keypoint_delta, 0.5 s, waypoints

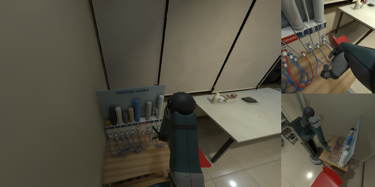R 127 779 491, -52 84 17, 72 33 60, 17, tips 17 24 106, 17 69 107, 6 44 74. Camera 1775, 0 54 84, 100 0 0

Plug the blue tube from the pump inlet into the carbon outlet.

R460470459512510470508507488t500500500i500500500m500500500
